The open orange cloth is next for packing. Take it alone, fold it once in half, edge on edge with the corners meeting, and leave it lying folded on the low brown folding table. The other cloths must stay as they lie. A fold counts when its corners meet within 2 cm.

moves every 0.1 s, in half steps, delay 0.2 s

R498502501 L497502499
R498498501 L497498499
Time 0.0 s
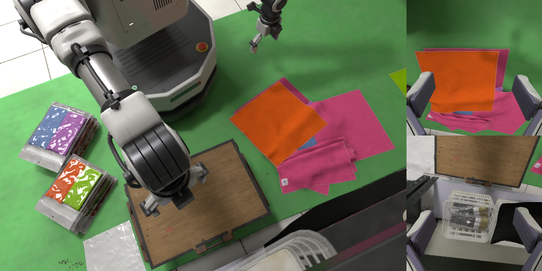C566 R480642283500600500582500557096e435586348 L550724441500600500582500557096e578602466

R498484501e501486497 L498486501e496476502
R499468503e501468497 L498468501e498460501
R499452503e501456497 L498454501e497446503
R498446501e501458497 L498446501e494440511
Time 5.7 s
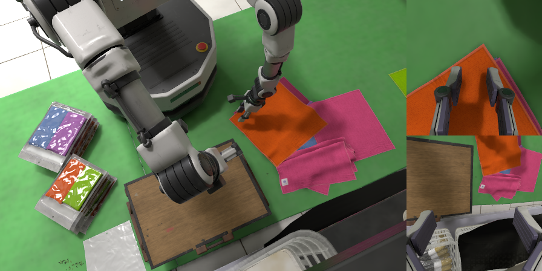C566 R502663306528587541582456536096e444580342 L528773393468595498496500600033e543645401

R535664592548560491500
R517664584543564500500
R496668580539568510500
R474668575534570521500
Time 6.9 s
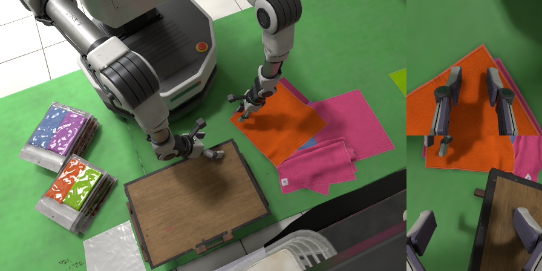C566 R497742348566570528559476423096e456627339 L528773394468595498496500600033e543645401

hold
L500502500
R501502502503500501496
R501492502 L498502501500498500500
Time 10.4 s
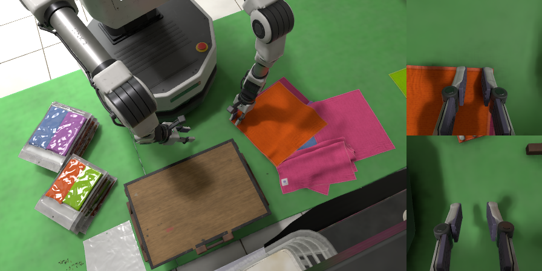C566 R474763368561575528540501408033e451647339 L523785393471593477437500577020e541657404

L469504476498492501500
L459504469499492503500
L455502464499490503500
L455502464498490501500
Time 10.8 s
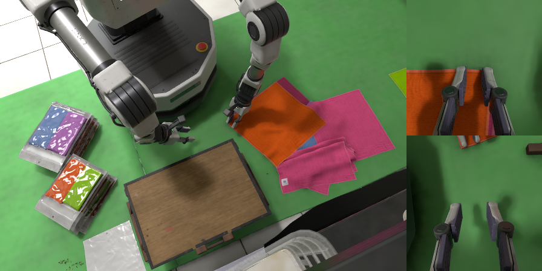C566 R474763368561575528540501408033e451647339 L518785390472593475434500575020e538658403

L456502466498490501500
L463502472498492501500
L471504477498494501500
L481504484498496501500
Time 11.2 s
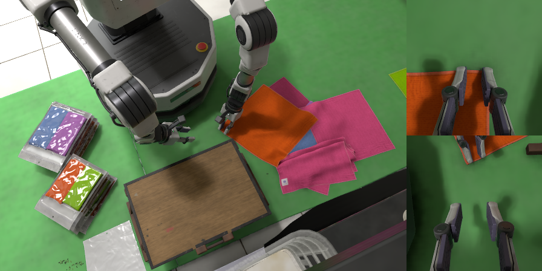C566 R474763368561575528540501408033e451647339 L509785383473592472429500570020e530658399

L487502488
L491502495498498501500
hold
hold
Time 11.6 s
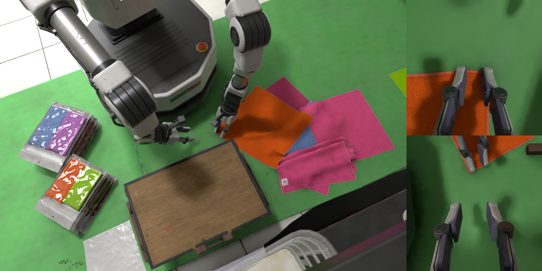C566 R474763368561574528540501408033e451647339 L505785380473592471427500568020e526658397

hold
L502484499501502502500
R502502499 L506464504502502504503
R507504501 L521452520502498504500
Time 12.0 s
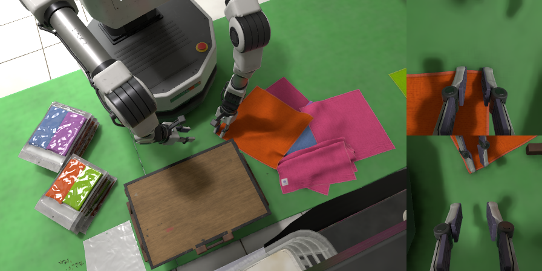C566 R474763368561574528540501408033e451647338 L505785380473592471426500568020e525658397

R515506505 L538456541500490504506
R523508508 L555468562497482503500
R528508510 L563482576496474502504
R531510511 L567490585496470502500
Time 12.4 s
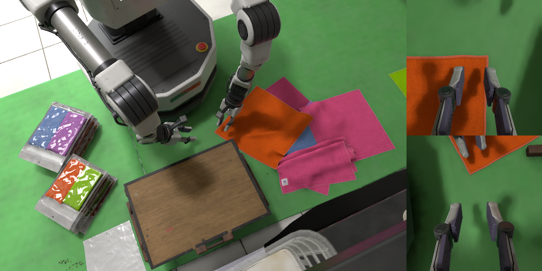C566 R476763369561574528540502408033e452647339 L511776385472591470424498565026e530650396

R531510511 L568494587496470500500
R531512511 L568498587496470500500
R532512511499498498500 L568502587496472502500
R534516510 L566504588496472502500
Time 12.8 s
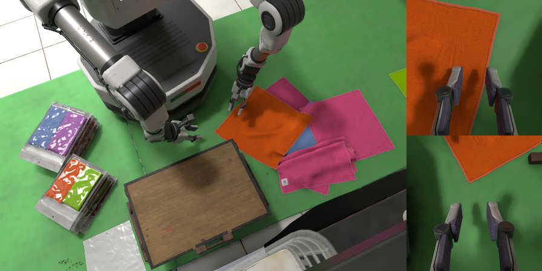C566 R482765371561575528540502408033e456649344 L525773402479590462412500548030e546650404

R537520511 L566504588496472502503
R537524511 L564506588496474502500
R537526511497500499500 L563508587496474500500
R534528510 L558510580497476499500
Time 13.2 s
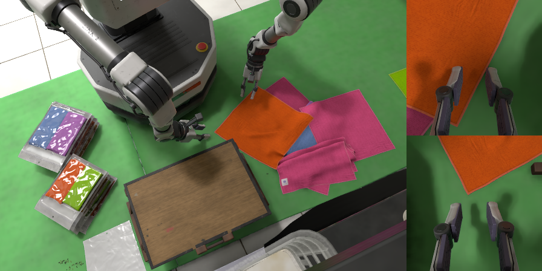C566 R489769373561574528541501409033e460651348 L539773420485588455404499529033e563653421

R532528509 L551512572497480499500
R526522505 L539510558497484499500
R519516503 L528508543498488501500
R510510503 L515506522500494500500
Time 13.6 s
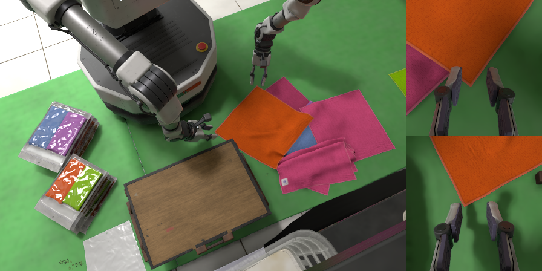C566 R497774375561574528541500409033e461656353 L550775436492587451401499514033e573656438

L506504509
hold
hold
hold
R500500500500498500500
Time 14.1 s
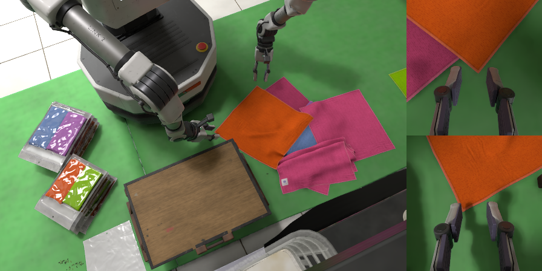C566 R498775375561574527541500409033e462658355 L553776440494587450401499510033e575658444

R502502499 L499502498500498500500
R510508504 L498506490497494499500
R521516513498500501500 L494514479493492499500
R532528521497502503500 L490526465491486499500
R538538525 L488536460489484500500
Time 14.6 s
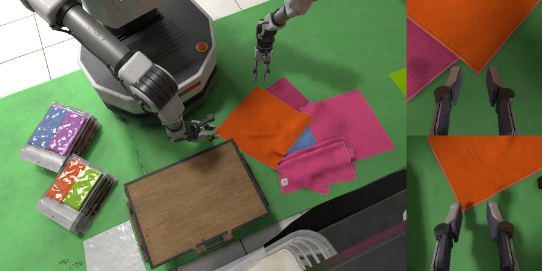C566 R499776376561574528542500409033e462659355 L553776440495586450400499508033e575658443

R532538521499500503500 L491536467490486497500
R521528513499500503500 L494528481493490499500
R509514505 L496514491
hold
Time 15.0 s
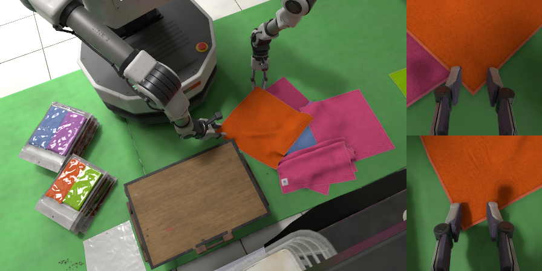C566 R506782380559576527541500409033e463665361 L551782432500583444400500499033e567667437

R500502500
L501502502
hold
hold
hold
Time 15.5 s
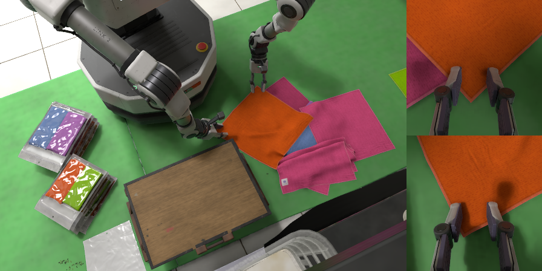C566 R507784381559577526541500409033e463666363 L551784431502582443400500497033e565669436

hold
R500504500
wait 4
R502504499 L500504500
R502506499 L500506500502500499500
R500506500498500501500
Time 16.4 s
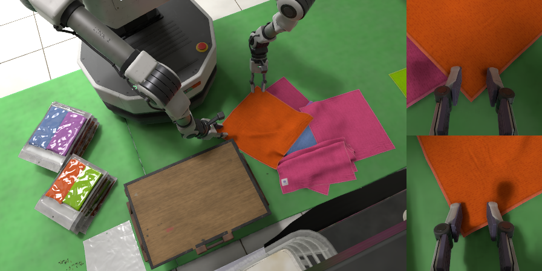C566 R507784381559577526541500409033e463667363 L551784431502582443400500497033e565669436

R500506500 L502504499
R500506500499500503497 L500506500502500499497
R500506500501500502509 L500506500502500499496
L500506500
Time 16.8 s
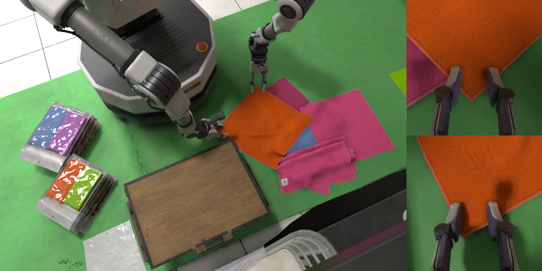C566 R508785381558577526541499409033e462667363 L551785431502582443400500497033e565669436

R499506498498500501500
L498506501503500501500
R500506500499500503495 L498506501503500501497
R500506500499500503500 L498504501503500501500
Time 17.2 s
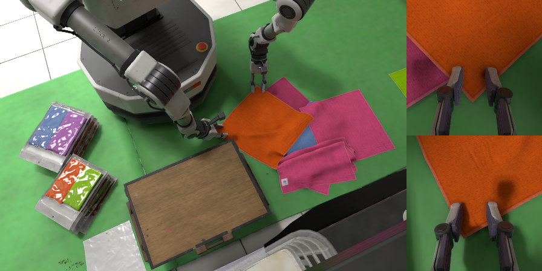C566 R507785381558577526541500409032e462667363 L551785431503583444400501496029e565669436

R500506500499500503490 L497506499503500501496
hold
R501506497496500502496 L496504500503500501495
hold
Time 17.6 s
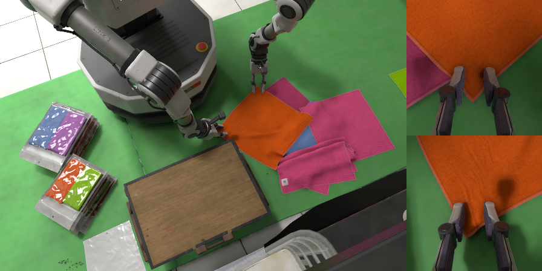C566 R507785381557578526541501409023e463667363 L551785431503583445400501496024e565669435

R501506497498500501495 L497506499501500502496
hold
R501506497499500503496 L498506501503500501495
hold
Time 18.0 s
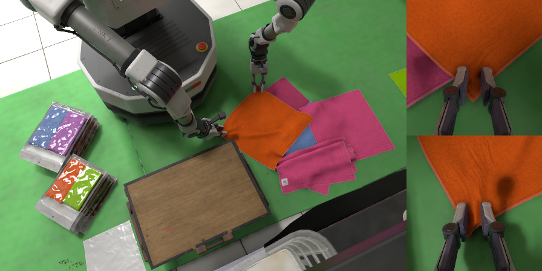C566 R507785381556579526541500409016e463666363 L551785431503584446400501496017e565669435

R501504497496502502493 L496504500503502501494
R501504497496502502493 L496506500503502501494
R502504499 L498504501503500501500
R502506499
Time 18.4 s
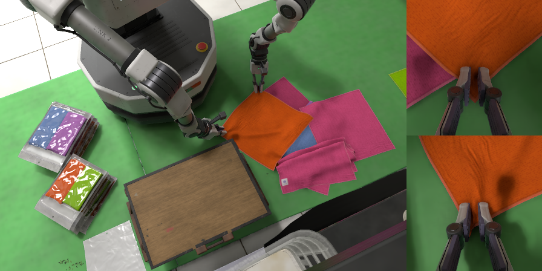C566 R507785381555580525541500409003e464666364 L551785431503585447400501496004e565668435

hold
hold
hold
R497490497505498496500 L496490495502504504500
R493474492510494492500 L493472492500510506500
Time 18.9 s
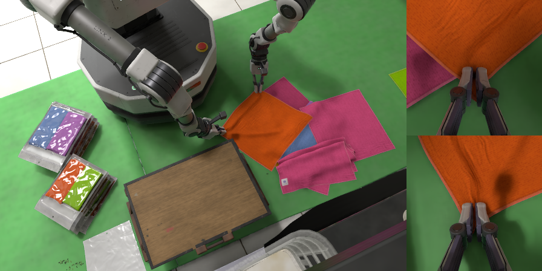C566 R507785381555580524541500409003e464666364 L551785431502585447400501496004e565668434

R487452488516492485500 L491448484497514510495
R481434486520490481500 L489432479496518512500
R475418480519488484500 L484414472496520512500
R469408478515488490495 L480404467496520510500
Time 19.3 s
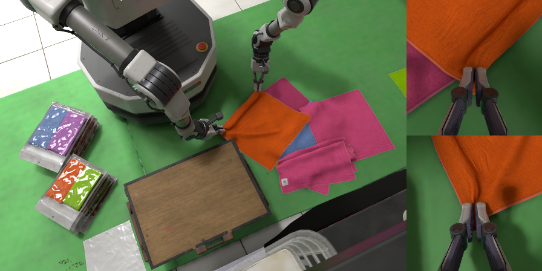C566 R505778379559574532544504411003e463663360 L549778429494585447400495503002e568662434

R464400476511490500500 L476400462494518507500
R460400477507492508500 L473402459493516503500
R460402475503494514500 L472404457492514501500
R458402476502494516500 L471404456492512501500
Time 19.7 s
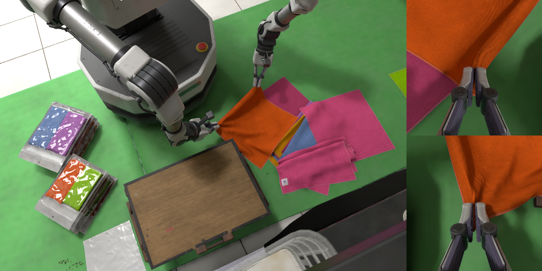C566 R499759375560568543551509414002e463648350 L545758422483583446402490516002e576644434

R455404475501496519500 L469406456490512502500
R455406473499498520500 L469406455490512502500
R452406472498498520500 L467406451490512502500
R452406472499500520500 L467408451490512502500
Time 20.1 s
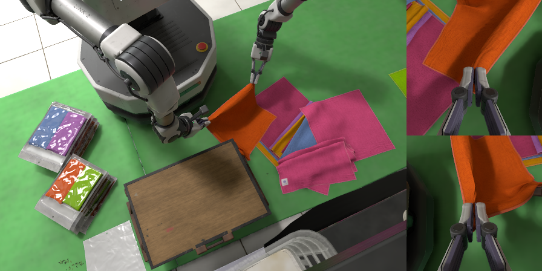C566 R490739370550574545551516416002e464624346 L539738413478579443404491525002e577626432

R451406470500500515500 L466410449491512504500
R450408468500502511500 L467410446491512504500
R450410467502504506500 L467410445491514504500
R451410466503504503500 L467410445491516504500
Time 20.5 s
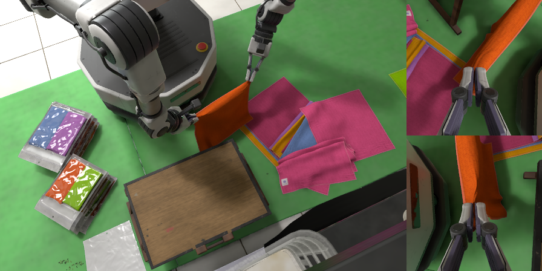C566 R480719364542580543549521415002e460601346 L532719403472576441406491534002e573608428

R453410465504504500500 L468410444491518506500
R455410464504506500500 L470412443490518508500
R457412464504508500500 L471414440491518510500
R456414462502508499500 L470416437491520510500
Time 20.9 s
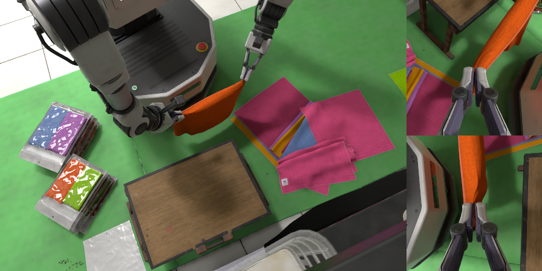C566 R470700356543579543545523414002e445582341 L526700392463572441411491545002e562588422

R456416460502508499500 L471416434491522510500
R456420455504510498500 L470420432491522510500
R455424453502512499500 L468426427494522511500
R452430451502512499500 L468432420494522511500
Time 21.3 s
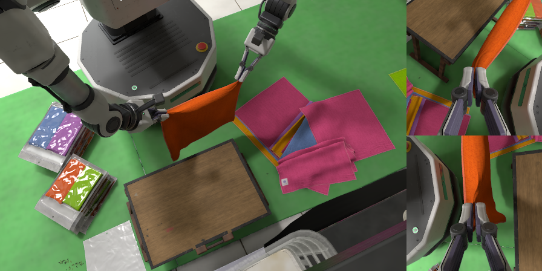C566 R461682348546578542540524412002e421567338 L520683378450566443419488557002e546572418

R452438446500514500500 L467440414493520509500
R452448442496518502500 L466448412494518507500
R458460439492520501500 L469460413494516507500
R466470443492520501500 L474470420493514505500
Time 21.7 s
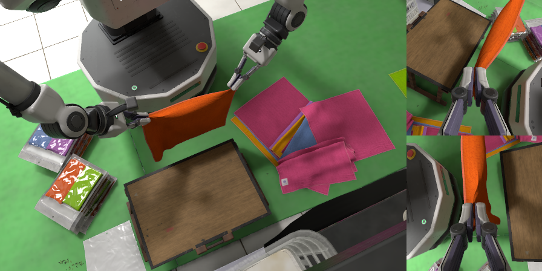C566 R451668337551577538531524408002e391560338 L513669362438561450429485569002e529565412

R477478453493518503500 L482482434495510504500
R482486466494514502500 L487488453497506503500
R491492482494508502500 L495494476
hold
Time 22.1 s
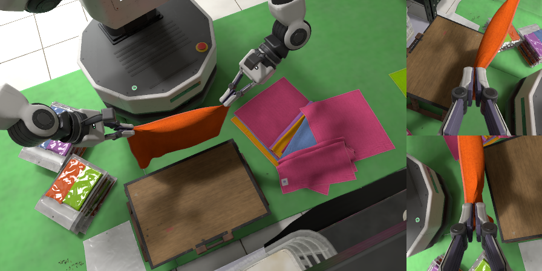C566 R444662327555579528519520404002e371562340 L508663347432558455437485576002e518567406

L500500500498500501500
hold
L500502500
hold
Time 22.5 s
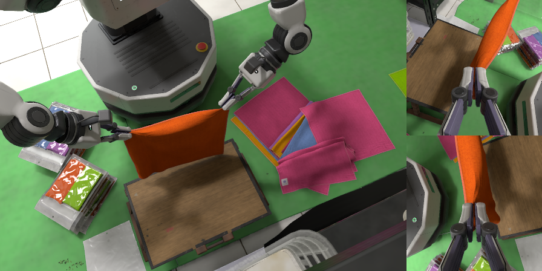C566 R443661325555580525517519403002e368562341 L507662345431557455437485577002e517568405

hold
L501502502
R501500502
L503502501
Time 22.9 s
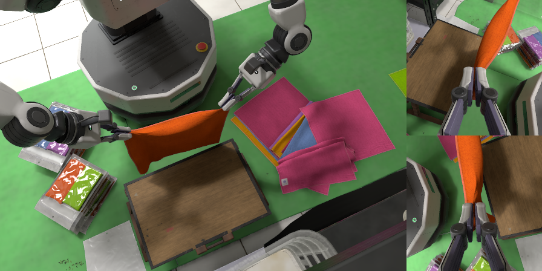C566 R443661325555580525517519403002e368562341 L507662344431557455438485577002e517568405

hold
L501502502
hold
hold
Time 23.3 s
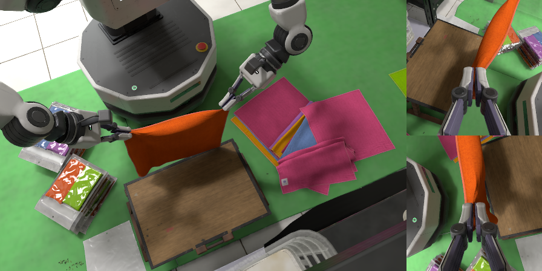C566 R444661325555580525517519403002e368562341 L507663344431557455437485577002e517569405

hold
hold
hold
hold
